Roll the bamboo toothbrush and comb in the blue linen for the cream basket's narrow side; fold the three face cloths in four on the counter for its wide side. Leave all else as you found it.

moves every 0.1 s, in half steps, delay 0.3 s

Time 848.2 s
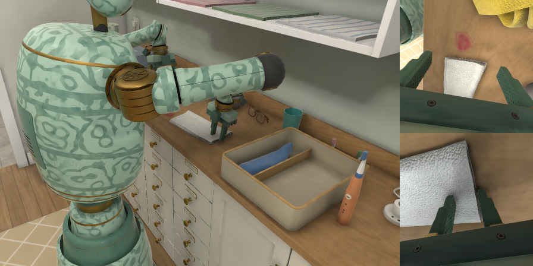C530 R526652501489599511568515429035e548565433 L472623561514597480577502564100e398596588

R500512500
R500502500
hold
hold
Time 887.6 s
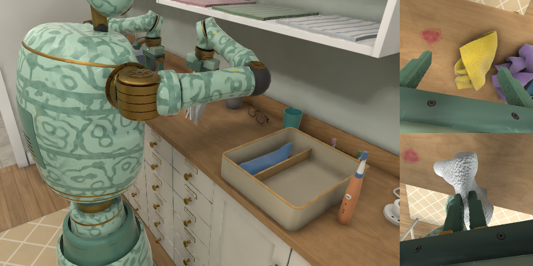C530 R507611515488599506586514451009e544575447 L460616569499600500442499582101e392576590

R519496454498484499500
R520494452498482499500
R521494448499480497500
R523496442499480497500
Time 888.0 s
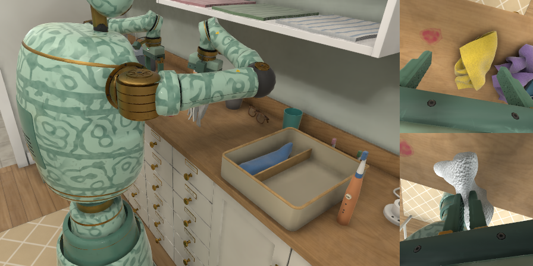C530 R511610507488599506590514459009e547573439 L460616569499600500442499582101e392576590

R524496438498478499500
R523496434498476499500
R525496428499474497500
R528496421499472497500
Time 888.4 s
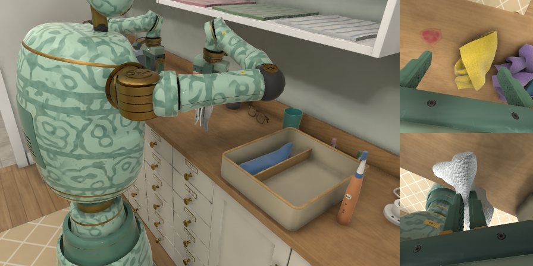C530 R516608496488599504595512472009e550571427 L460616569499600500442499582101e392576590

R529496417498472499500
R528498412498470499500
R528500408499470497500
R524502405499470497500
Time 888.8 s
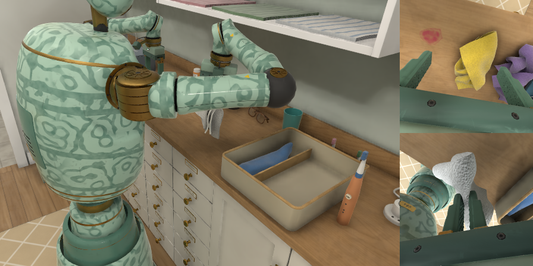C530 R521607480489599501599511491009e551568410 L460616569499600500442499582101e392576590

R523502402498470499500
R520504399498470499500
R520504399499470497500
R519506401499470497500
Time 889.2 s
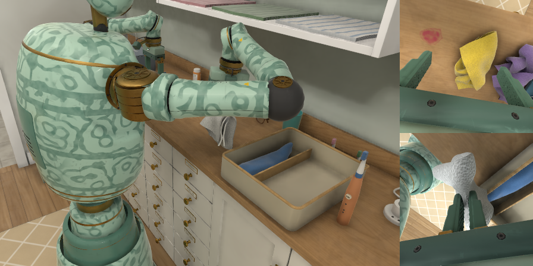C530 R527607460490600499599510513009e547567388 L460616569499600500442499582101e392576590

R519506403498470499500
R521506408498472499500
R522506413497476501500
R521510416497480501500
